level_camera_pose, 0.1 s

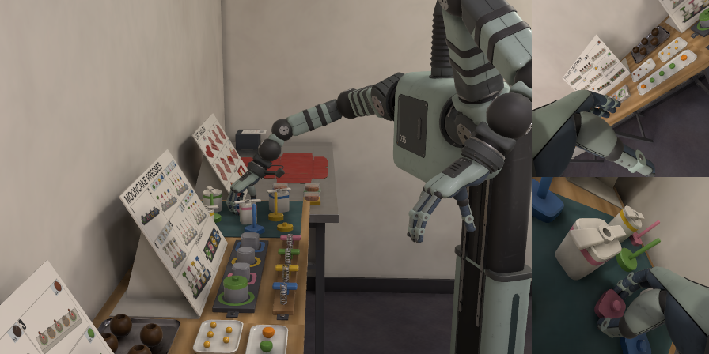R -79 620 1886, 0 100 0, -93 0 -38, 38, tips 13 13 105, 20 63 106, 5 64 105, -8 34 56. L 271 351 955, 0 100 0, 97 0 25, 81, tips 13 10 103, 18 -89 104, 3 -89 105, -11 -90 102. Base. Camera 625, 0 26 96, 100 2 0
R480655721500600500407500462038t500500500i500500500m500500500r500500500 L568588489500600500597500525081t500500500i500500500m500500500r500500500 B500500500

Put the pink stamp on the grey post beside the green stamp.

R480655722501600500407501462037t500499500m500495500
